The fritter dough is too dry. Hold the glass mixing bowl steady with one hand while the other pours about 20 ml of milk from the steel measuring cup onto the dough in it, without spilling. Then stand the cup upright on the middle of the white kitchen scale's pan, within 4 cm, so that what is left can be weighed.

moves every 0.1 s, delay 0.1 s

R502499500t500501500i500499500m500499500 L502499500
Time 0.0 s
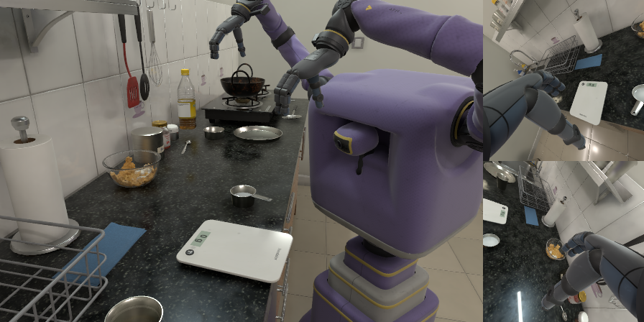C521 R492523533501600500415501447082t517489604i526592607m507592607e543512605 L532541429501600500585499553083t517511604i526408607m507408607e602515386

R499502499t500511501i500488500m500488500 L500501501
R495506497500500501500 L498504504500501500500
R487516495499499502500t500515501i500489500m500489500 L495509508500502500500
R479526492498499502500t500513500i500489500m500489500 L491515513500504500500
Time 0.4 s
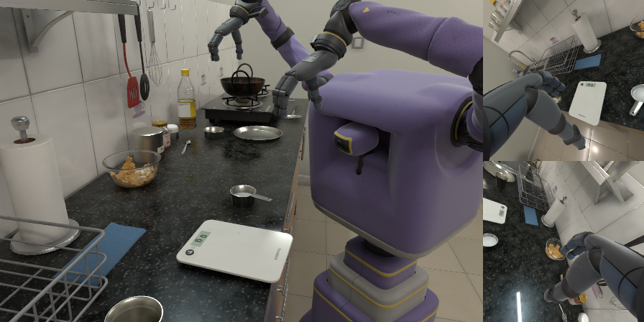C521 R490525532500600500415500447067t517499605i526582607m507582607e542513605 L531543430501600500585499552083t517511604i526408607m507408607e601516386

R472534490498499503500t500513500i500488500m500488500 L486522518500505500500
R468538489498499503500t500511500i500488500m500488500 L483527521500506501500
R467540488498498503500t500505500i500495500m500495500 L482529523500506501500
R468539488498498504500t500503500i500495500m500495500 L482529524500507500500
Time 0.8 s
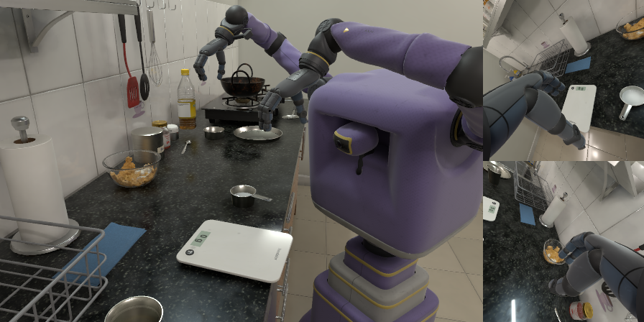C521 R476541528497600497417495445040t517513606i526569607m507569607e536518605 L524553438501600500589499545083t517511604i526408607m507408607e594520389

R467540488498499504500t500499500i500499500m500499500 L482529524500507500500
R467539488498499504500t501510499i500491498m500495499 L482529524500506501500e481512515
R467539488498498504500t500499500i500499500m500499500 L482530524500506501500
R468539488498498504500t501512498i500490498m500494499 L482530524500507501500
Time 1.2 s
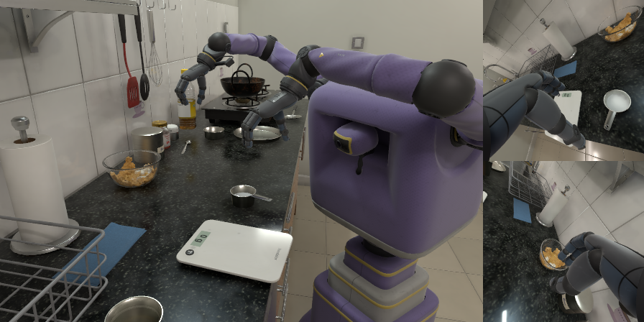C521 R461560522492599494418490443032t517517605i526564606m507564606e528521601 L515567449501600499593500536083t517511604i526408607m507408607e585526395

R467540487497499504500t499497500i500501500m500501500 L482530523501507501500
R467539487497499504500 L482529523501507501500
R469537488498498504500 L484526521500506500500
R471533489498498504500 L487522519500505500500
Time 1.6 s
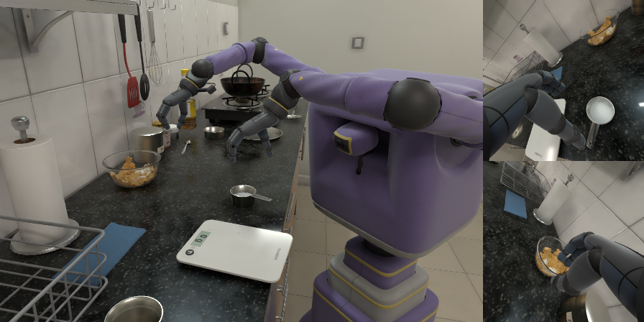C521 R446578517487599490420484442031t517517605i526564606m507564606e519523593 L507581460500600500597500526083t517511604i526408607m507408607e577534403

R477526491498499504500 L491516514500504501500
R486516493 L495510508
R494506496 L498504504
R499501498
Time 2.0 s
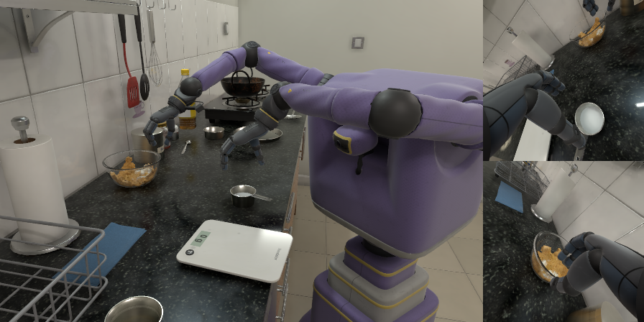C521 R437589514484598488422480441033t516515605i526565606m507565606e512526584 L503587465500600500598500521083t517511604i526408607m507408607e573539408

L502499500500501500500
hold
hold
hold
hold
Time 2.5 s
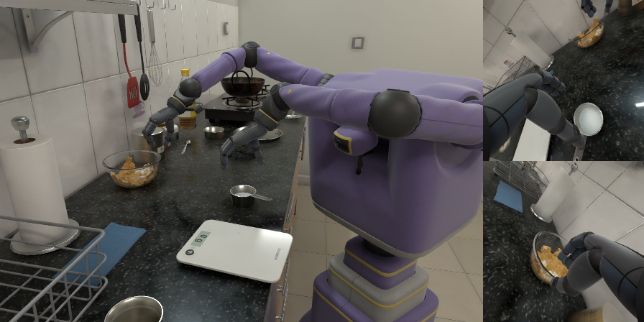C521 R437589514484598488422480441033t516515605i526565606m507565606e511526583 L503588466500600500598500521083t517511604i526408607m507408607e572539409

R503496500 L502497499
L503497499
R503497499
hold
hold
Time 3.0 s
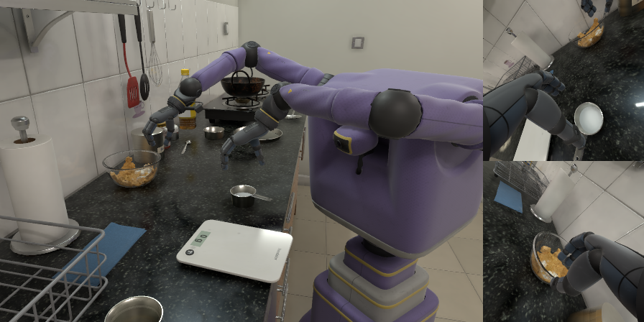C521 R437589513484598488422480441033t516515605i526565606m507565606e511526584 L503587465500600500598500521083t517511604i526408607m507408607e572539408

R501505500t500502500i500498500m500498500 L501505500
R499512499t500505500i500496500m500496500 L501513501e497513501
R497522497499500501500 L502526502500499500500e495527501
R496528496t500504500i500496500m500496500 L502536502e496541499
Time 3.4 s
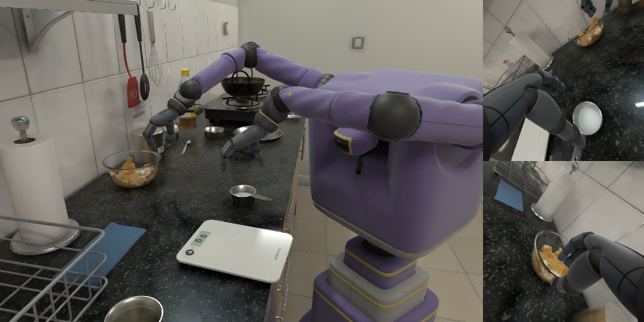C521 R436592513484598488422480441030t517517605i526563606m507563606e511527583 L503590466500600500598500521083t517511604i526408607m507408607e572541409

R497524497t500504500i500496500m500496500 L501537502e497542501
R499515497i500496500m500496500 L501532501
R501506499t500503500i500496500m500496500 L502524500e500523502
Rt500504500i500496500m500496500 L502517500e501522501
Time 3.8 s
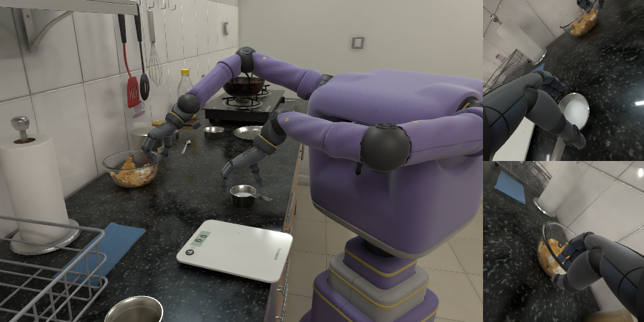C521 R434602512483598487422479441021t517522605i526558606m507558606e507530579 L503606467500600500598500521083t517511604i526408607m507408607e571557409

Ri500496500m500496500 L502508499e501515501
Rt500504500i500496500m500496500
Rt500504500i500496500m500496500
Rt500504500i500496500m500496500
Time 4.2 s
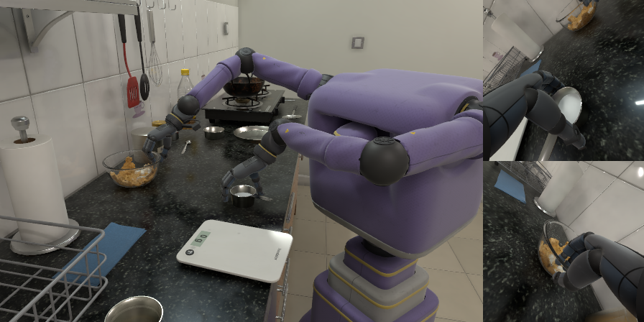C521 R434603512483598487422479441012t517525605i526553606m507553606e507531579 L503610466500600500598500521083t517511604i526408607m507408607e571563409

Rt500504500i500496500m500496500 L501499500
Rt500504500i500496500m500496500
Rt500504500i500496500m500496500
Rt500504500i500501500m500496500 Lt500495501i500506500m500506500
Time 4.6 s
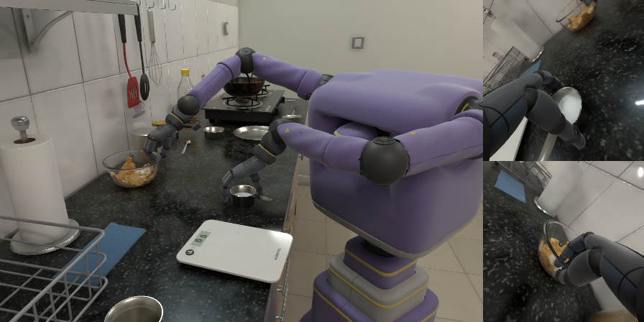C521 R434603512483598487422479441003t517530605i526549606m507549606e507531579 L503611467500600500598500521083t517511604i526408607m507408607e571563409

Rt500505498i500497498m500499499 Lt500489501i500512500m500512500
Rt502517493i500489494m500495497 Li500512500m500512500
Rt503527486i500482489m500490495 Lt500487500i500512500m500512500
Rt504529484i500480488m500489495 Lt500497501i500501500m500501500
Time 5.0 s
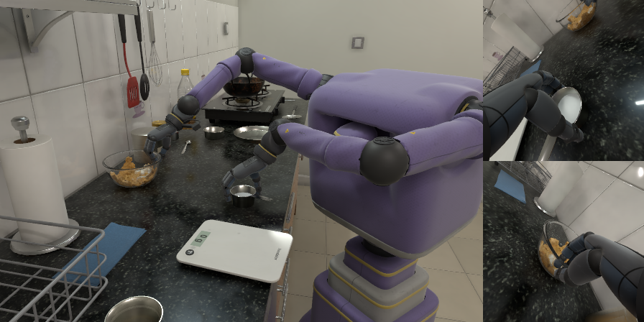C521 R434603512483598487422479441000t517532605i526548606m507548606e507531579 L503611467500600500598500521069t517502605i526418607m507418607e571563409

Lt500489501i500507500m500503500
Lt501479500i500513499m500506500
Lt501473498i500519498m500510500
Rt503528485
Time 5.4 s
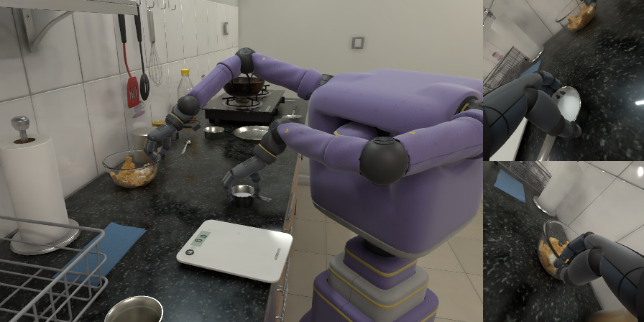C521 R434603512483598487422479442000t517533605i526547606m507547606e507531579 L503611467500600500598500521060t517497606i526421607m507421607e571563409

Li500520497m500511499
hold
hold
R506498497500498500500 L502493500
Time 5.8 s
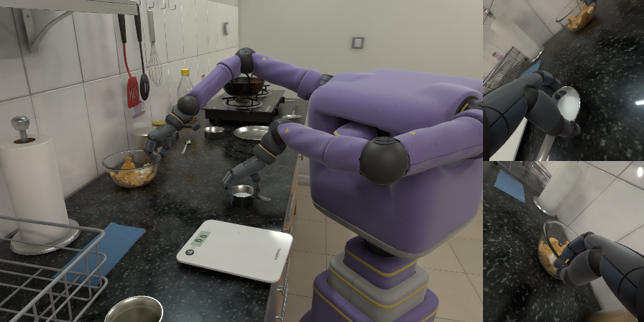C521 R434603512483598487422478442000t517533605i526547606m507547606e507531579 L503611467500600500598500521059t516496606i526422607m507422607e571563409

R511498495 L502487500
R518499493501496500500 L502477500
R525499491501494500500 L502467500t502475498i500518498
R531499488500493500500 L501457499500502500500
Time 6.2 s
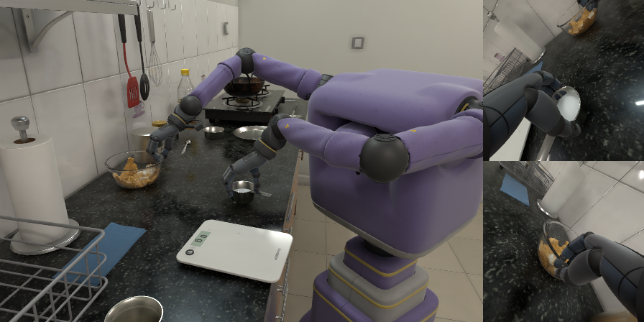C521 R438603510483598487424479439000t517533605i526547606m507547606e508531580 L503606467500600500598500521059t516496606i526422607m507422607e571560409

R535499485500492500500 L499452497500504500500e501468498
R537499483500491500500 L494458493500510500500e504466494
R537499483500490499500 L490470489500516500500e505481492
R537499483501490499500 L487484487501518500500e504497492
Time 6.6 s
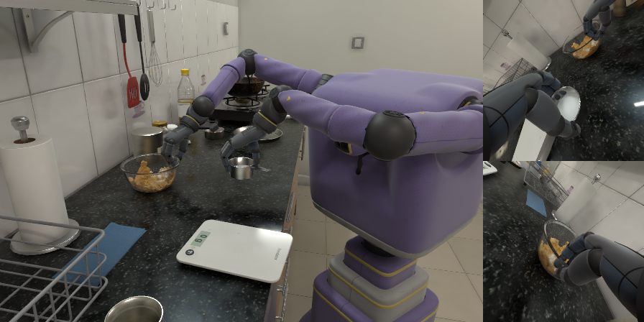C521 R451602505484598484431478431000t517533605i526547606m507547606e510533585 L501588465500600500599500513059t516496606i526422607m507422607e572548407

R536500484501491500500 L487493487501519500500e503505493
R536500484500491500500 L487497487500519501500e502507495
R537500484500491499500 L488497488500519501500
R536500484501491499500 L488497487500519500500
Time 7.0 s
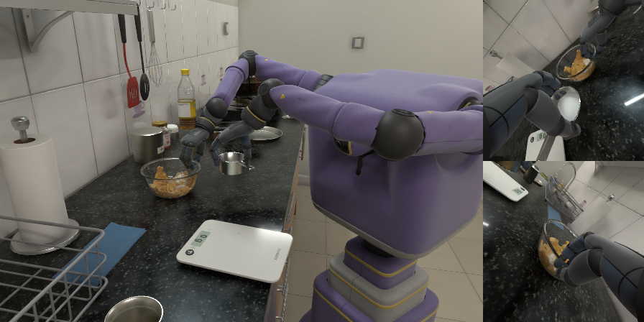C521 R466602497487598483441478422000t517533605i526547606m507547606e510534587 L495584460500600500599500485059t516496606i526422607m507422607e573548404

R536500483501491500500 L488497487500519500500
R536500483500491500500 L488497488499519501500
R536500483500490500500 L488498489499518502500e495501510
R536500482501490500500 L491500490495516504500
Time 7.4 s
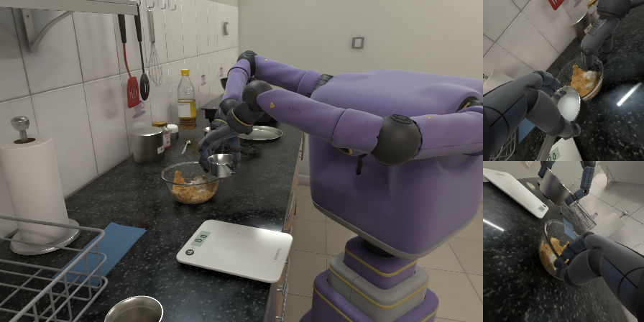C521 R481602490489598481451478416000t517533605i526547606m507547606e510534586 L489583455500600500590500457059t516496606i526422607m507422607e572551405

R535501482501491500500 L494501492490512506500t503475498
R530500484500492499500 L497504496487506508500
R525500487500493499500 L500506499486502510500
R518501491500496500500 L502505500487500510500
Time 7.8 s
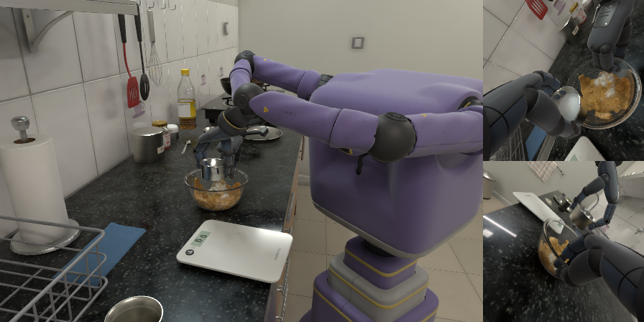C521 R495602483492598480462478410000t517534604i526547606m507547606e507534581 L485584451491599488581500442059t517496606i526422607m507422607e571550407

R512501494501497500500 L502504500489500508500
R507500498 L502502500493500505500
L502500499496500503500
L502499500
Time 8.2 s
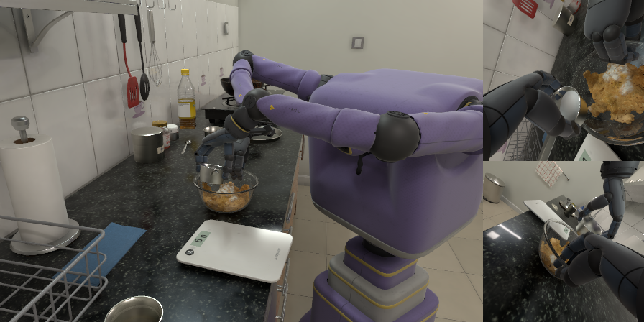C521 R500602480493598480466479408000t517533605i526547606m507547606e506534579 L484587451480594473581500441059t517496606i526422607m507422607e572549406

hold
hold
hold
hold
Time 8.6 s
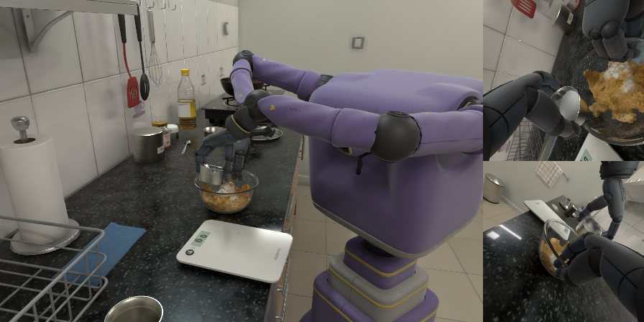C521 R500602480493598480466479408000t517533605i526547606m507547606e506534579 L484587451479593471581501441059t517496606i526422607m507422607e572549406

Rt504527486i500480487m500489494
L502498499
hold
hold
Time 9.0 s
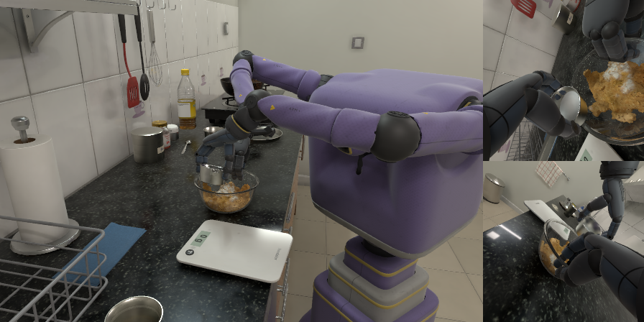C521 R500602480493598480466479408000t517533605i526547606m507547606e506534579 L484587451479593472581501441059t517496606i526422607m507422607e572549406

hold
hold
hold
hold
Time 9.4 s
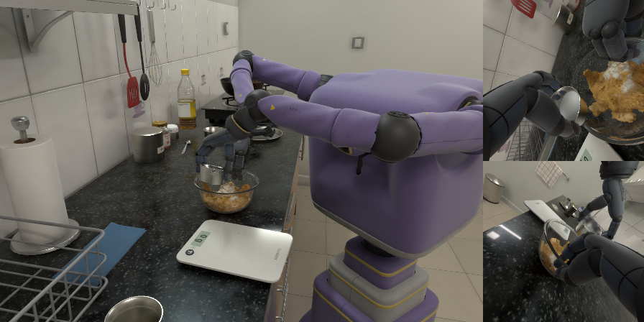C521 R500602480493598480466479408000t517533605i526547606m507547606e506534579 L484587451479593472581501441059t517496606i526422607m507422607e572549405

hold
L503499501495499503500
L504500501489499507500e500493501
L504501502487500509500e499493502
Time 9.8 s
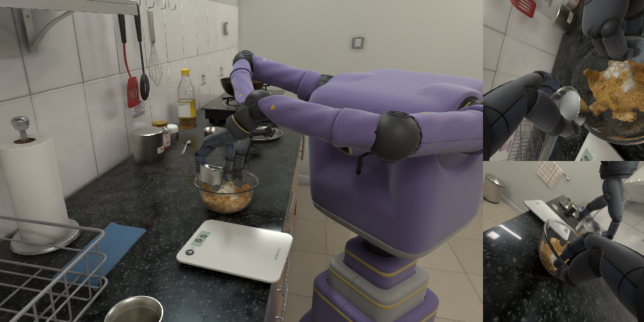C521 R500602480493598480466479408000t517533605i526547606m507547606e506534579 L484587451477592469581500442059t517496606i526422607m507422607e572549406

L503501501488500508500e499496503
L502500501490500507500
L502499501490500507500
L503499502490500507500
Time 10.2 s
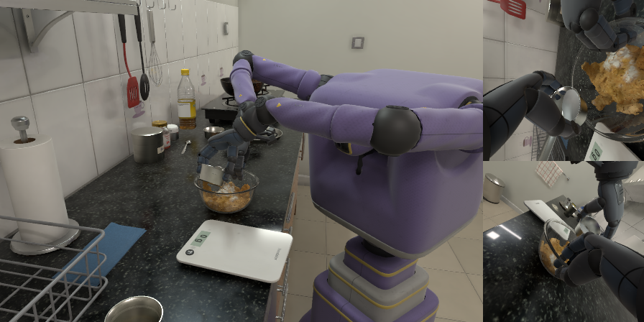C521 R500602480493598480466479408000t517533605i526547606m507547606e506534579 L485588451467582453581500442059t517496606i526422607m507422607e572546406

L503499502491500507500t501475498
L503499501493500506500e498507502
L503499501494500504500
L503499500495500503500e498510502
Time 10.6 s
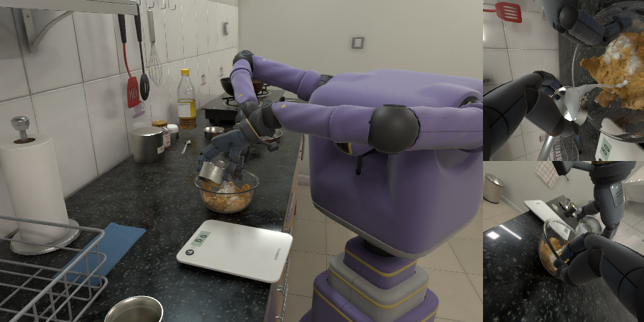C521 R500602480493598480466479408000t517533605i526547606m507547606e506534579 L485588451459571443581500442059t517496606i526422607m507422607e572547407

L502498501496500503500
hold
L502498500
hold
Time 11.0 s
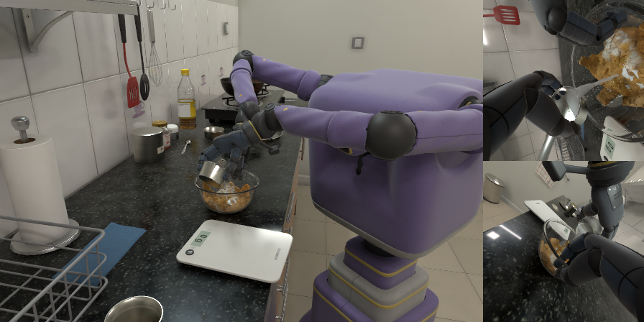C521 R500602480493598480466479408000t517533605i526547606m507547606e506534579 L485588452456566439581500442059t517496606i526422607m507422607e571549408

hold
hold
L502498499501500500500
L501498498506500496500
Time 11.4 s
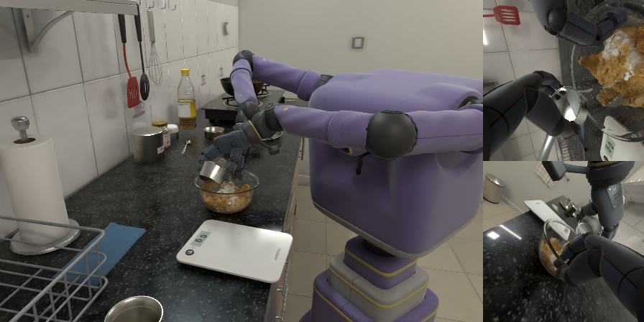C521 R500602480493598480466479408000t517533605i526547606m507547606e506534579 L485588452456566439581500442059t517496606i526422607m507422607e571549408

L500498497512500491500
L500498497515500489500
L500497498515500490500
L500496498515500490500
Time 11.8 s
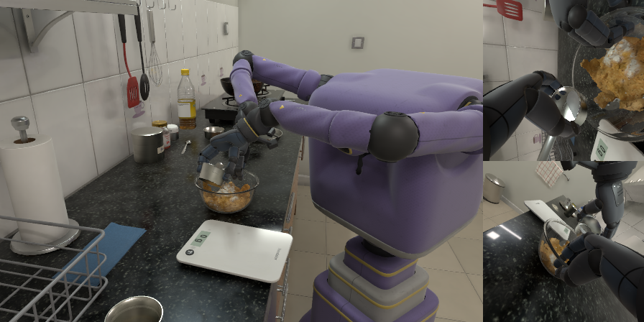C521 R500602480493598480466479408000t517533605i526547606m507547606e506534579 L485588451465579450581500442059t517496606i526422607m507422607e572550406

L500495497516500489500
L501495498516500490500
L501496499515500490500
L501497499515500490500e497500505
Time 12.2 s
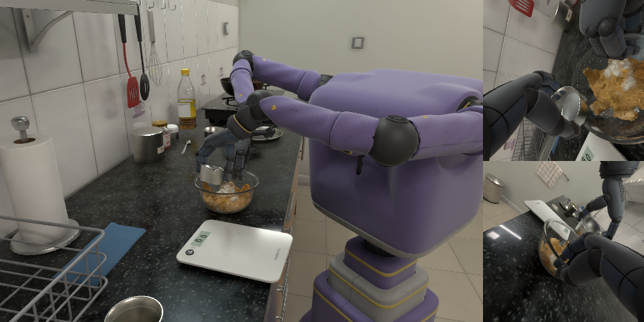C521 R500602480493598480466479408000t517533605i526547606m507547606e506534579 L485587451479593470582500442059t517496606i526422607m507422607e572552406

L502498499515501490500e498494504
L502498499515500490500e497493506
L502498500514500490500e496496509
L502498500509500494500
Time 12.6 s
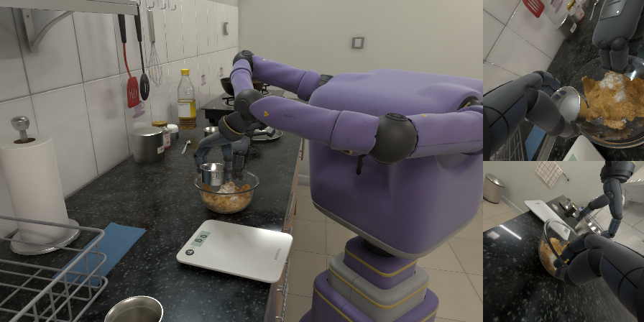C521 R500602480493598480466479408000t517533605i526547606m507547606e506534579 L485587451495600492581500442059t517496606i526422607m507422607e572550407

hold
hold
hold
hold
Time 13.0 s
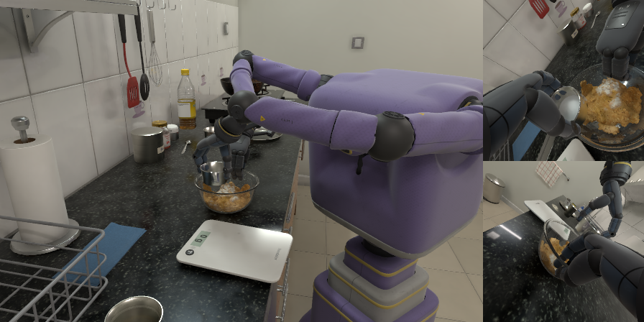C521 R501602480493598480466479408000t517533605i526547606m507547606e506534579 L485587451500600500581500442059t517496606i526422607m507422607e571550408

hold
R499500501500500500500 L504498496
R495500503500501500500 L506498490
R488500507500503500500 L510498481
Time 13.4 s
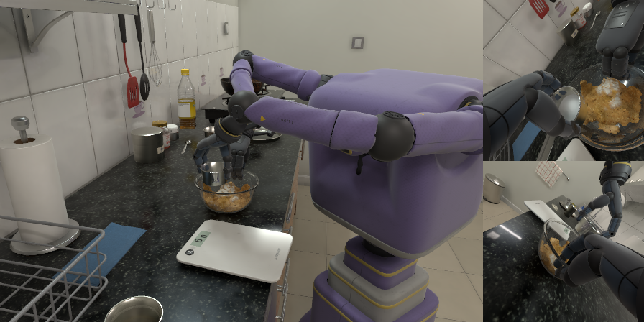C521 R500602481493598480466478408000t517533605i526547606m507547606e506534579 L485587451500600500581500442059t517496606i526422607m507422607e571550408

R481499510501505501500 L514499474500499500500e513500477
R473499513501507501500 L518500464e518500470
R469498516500508500500 L521501457500499500500
R469498517500508500500 L522507454500498500500
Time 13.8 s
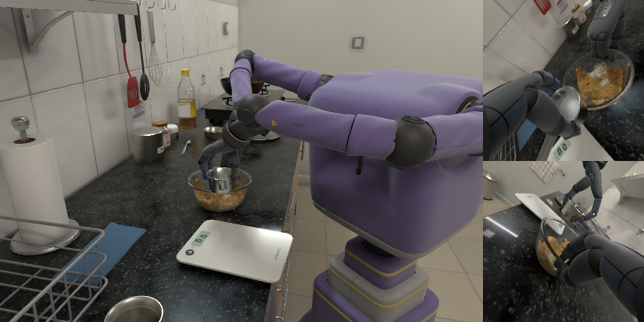C521 R493602484492598480461479410000t516533605i526547606m507547606e508534582 L490587439500600500582500443059t517496606i526422607m507422607e577550397

R469498516500508500500 L522514455
R468498516500509500500 L521522458500499500500
R468498516500509501500e501502503 L518527463500499500500e521515480
R469498516501509501500e501501503 L513528472500499500500
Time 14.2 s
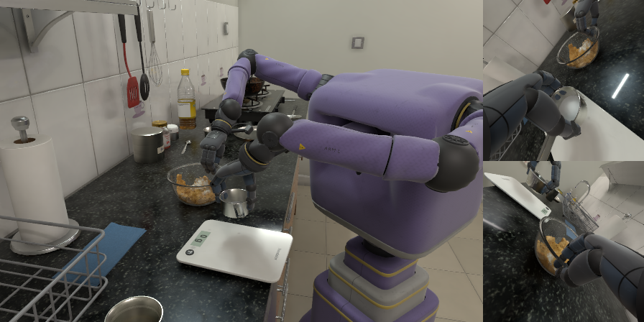C521 R479602491490598481451478416000t516533605i526547606m507547606e510533586 L499594420500600500583500445059t517496606i526422607m507422607e588556384

R469497516501509500500 L509525483
R469497516500509500500 L505518492
R469498515500508501500 L503511497
R469497515500508501500 L502505500
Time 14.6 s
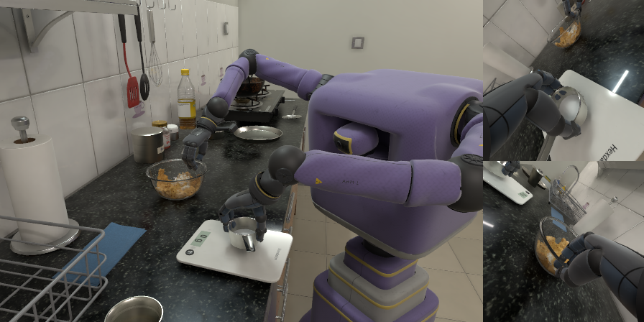C521 R465602498488598483441479422000t516533605i526547606m507547606e511533587 L503605411500600500584500445059t517496606i526422607m507422607e593561379

R469497515500509500500
R469497515500509500500
R468497514500509501500
R469497514501508501500
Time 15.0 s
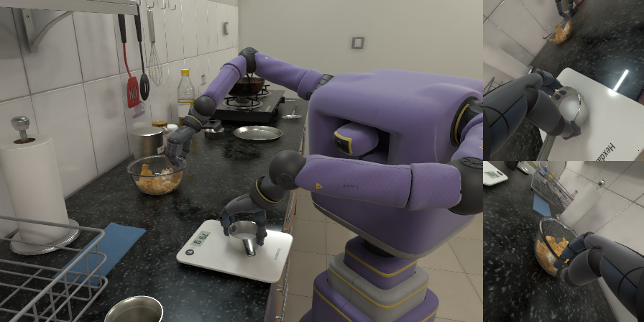C521 R451602505486598484432479430000t516533605i526547606m507547606e510531584 L503606411500600500584500445059t517496606i526422607m507422607e594562379

R471497514501508500500t506527486i500480487m500488494 L501498500
R475496512500507501500
R479497509500506501500
R486497506500505500500
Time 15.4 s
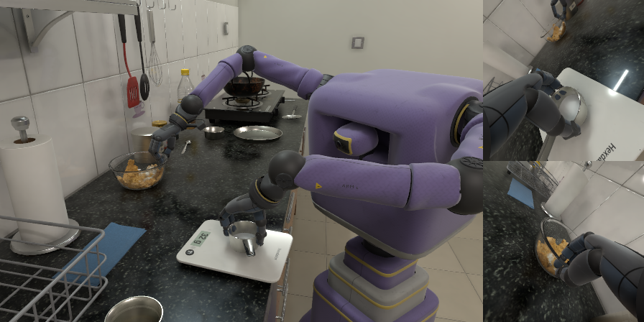C521 R437602511484598486425479438000t517533605i526547606m507547606e508529579 L503606411500600500584500445059t517496606i526422607m507422607e593562379

R492497504
hold
R500498501500501501500
R502498500
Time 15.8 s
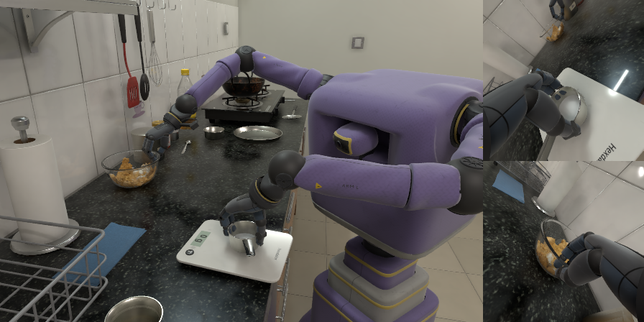C521 R433602513483598487422479441000t517533605i526547606m507547606e507529577 L503606411500600500584500445059t517496606i526422607m507422607e593562379

hold
hold
L502499500
L502501500
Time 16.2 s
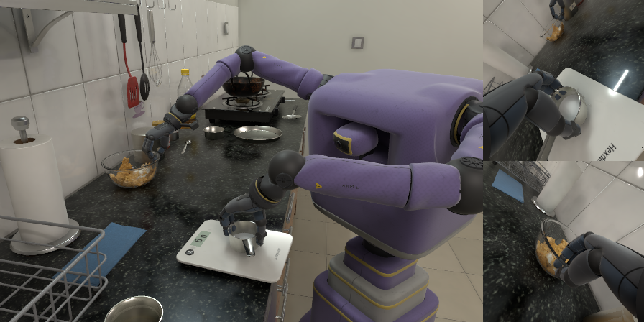C521 R433602513483598487422478441000t517533605i526547606m507547606e507529577 L503606411500600500584500445059t517496606i526422607m507422607e593562379

L501502500
R502498500 L502498500
L502498500
hold
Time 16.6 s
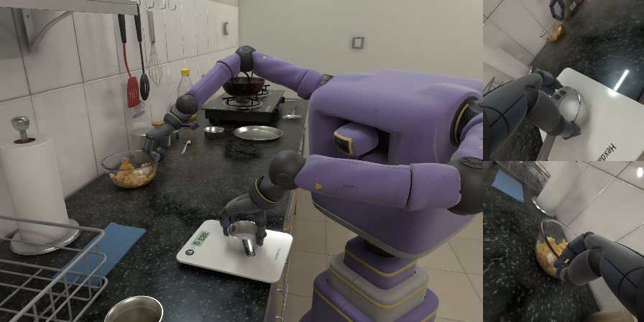C521 R433602513483598487422478441000t517533605i526547606m507547606e507529577 L503606411500600500584500445059t517496606i526422607m507422607e593562379

hold
hold
hold
R502498500t504520492i500485492m500492496 Lt501483499i500513499m500507500
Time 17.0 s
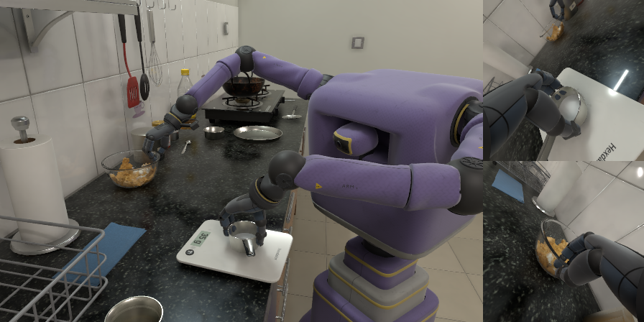C521 R433602513483598487422478441000t517533605i526547606m507547606e507529577 L503606411500600500584500445059t517496606i526422607m507422607e593562379

Rt501506498i500496498m500498499 Lt500495500i500504500m500502500
Rt500499500i500501500m500501500 Lt500501500i500499500m500499500
Rt500497500i500503500m500503500 Lt500503500i500496500m500496500
Rt500495500i500505500m500506500 Lt500505500i500494500m500494500
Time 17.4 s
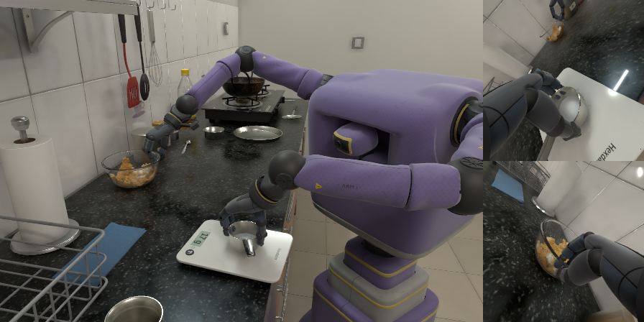C521 R433602513483598487422478441000t516532605i526548606m507548606e507529577 L503606411500600500584500445061t517498606i526421607m507421607e593562379

Rt500482499i500518500m500519500 Lt500510499i500489500m500490500
Rt501473499i500523501m500520501 Li500492500m500492500
Rt500480500m500519500
Rt500490500i500510500m500510500 Li500499500m500499500
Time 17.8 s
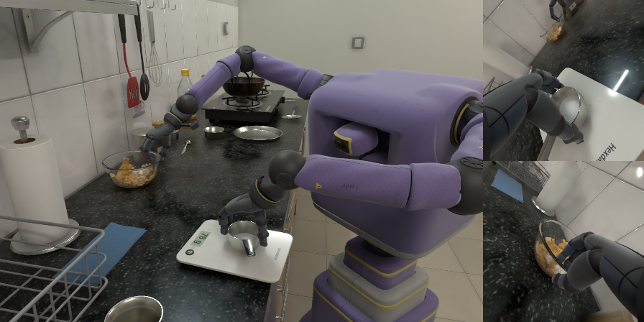C521 R433602513483598487422478442030t517517605i526563606m507563606e507529577 L503606411500600500584500445079t517507605i526412607m507412607e593562379

Rt500499500
hold
hold
R502498500
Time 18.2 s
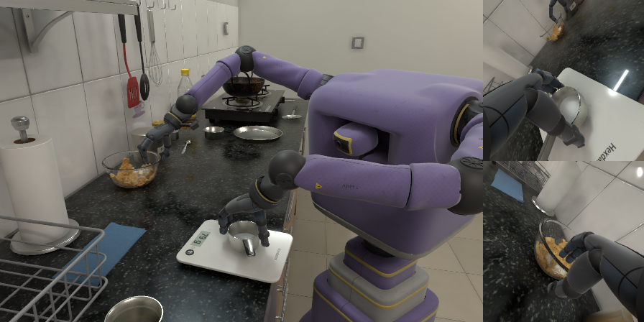C521 R433602513483598487422478442050t517507605i526572606m507572606e507529577 L503606411500600500584500445083t517509605i526411607m507411607e593562379

R503493500
R505486501 L501498500
R507476503 L502493500
R510466504 L502485500
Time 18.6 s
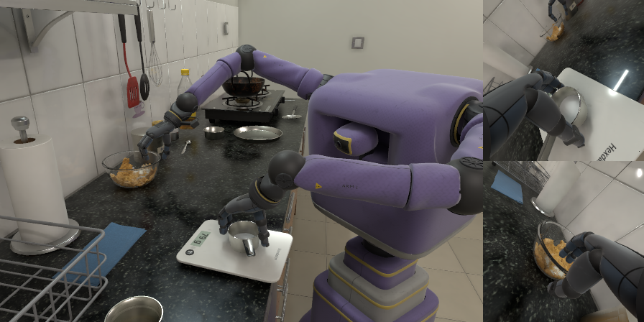C521 R433600513483598487422478442050t517507605i526573606m507573606e508528578 L503606411500600500584500445083t517509605i526411607m507411607e593562379

R516460503 L502474500
R522459500 L502465501
R525465497 L502457501
R525472496 L502453501
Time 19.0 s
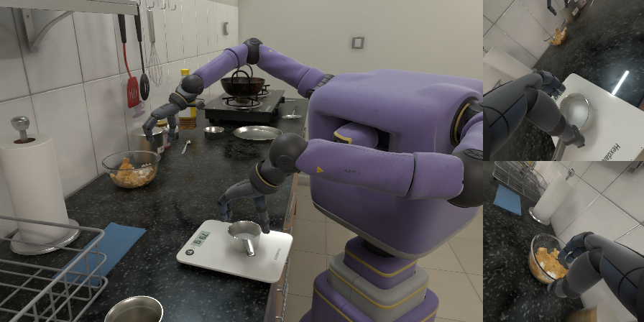C521 R439584514482598487422478441050t517507605i526573606m507573606e514522585 L503596411500600500584500445083t517509605i526411607m507411607e593557379

R519481496 L501456500e495476505
R511488498 L501462500
R505494499 L502473500
L502484500
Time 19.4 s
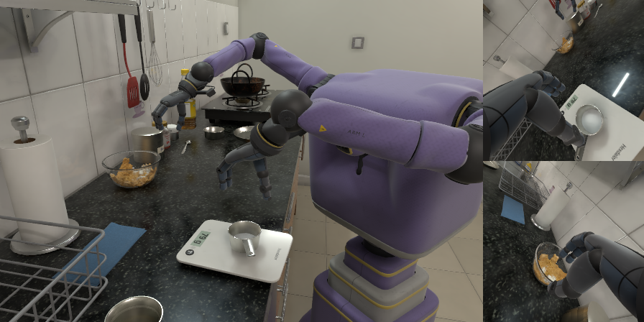C521 R446575512482598487422478441050t517507605i526573606m507573606e518519588 L503578411500600500584500446083t517509605i526411607m507411607e592548380

L502493500
L502497500
R502498500
hold
